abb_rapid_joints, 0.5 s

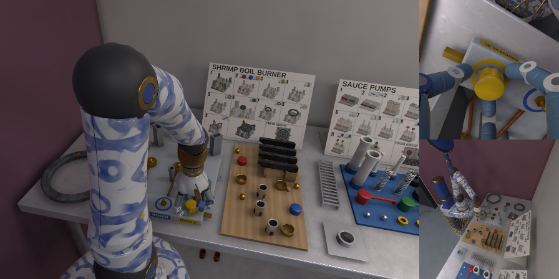R joints 11 3 -2 141 0 36 -100, 327 -60 51, 0 0 -100, 4 100 0, 45, tips 0 -30 147, 26 15 146, -27 15 147. Torso joints 449. Base. Camera -159 -168 701, 77 11 -62, 18 -98 6
MoveAbsJ [11.1,3.1,-1.5,141.0,-0.1,36.0,-100.3], vmax, fine, tool0;
g_MoveTo 44.6;
Set_thumb [0.0,-29.9,146.6];
Set_index [26.3,14.6,146.3];
Set_middle [-26.8,15.4,146.5];
Set_torso [448.6];
Set_base [0.0,0.0,0.0];

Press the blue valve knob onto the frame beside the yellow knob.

MoveAbsJ [14.5,-3.3,-6.2,129.5,-0.6,53.9,-108.1], vmax, fine, tool0;
g_MoveTo 45.1;
Set_thumb [0.0,-30.9,146.6];
Set_index [26.3,14.4,146.0];
Set_middle [-27.2,15.6,146.5];
Set_base [0.1,0.2,0.0];
